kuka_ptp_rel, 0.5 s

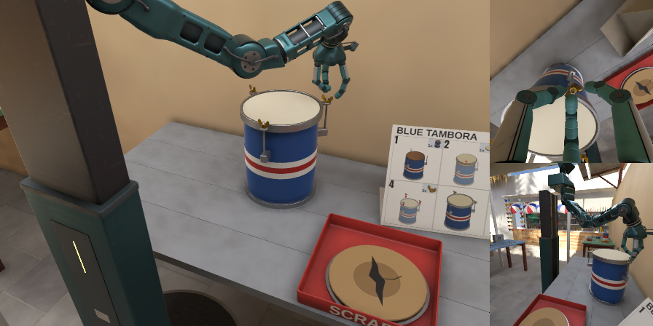R joints 40 50 61 36 -91 120, 557 -320 340, 0 -1 -100, -89 -45 0, 23, tips 0 -21 153, 29 17 155, 4 -3 137. Torso joints 774. Base. Camera -540 -638 831, 73 41 -55, 46 -88 -4

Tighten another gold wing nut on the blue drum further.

PTP_REL {A1 -0.03, A2 0.53, A3 0.21, A4 0.00, A5 -0.61, A6 0.47}
GRIP(25.6)
SET_index({index_x -2.1, index_y -1.0, index_z -1.3})
SET_middle({middle_x -20.1, middle_y 11.7, middle_z 13.1})
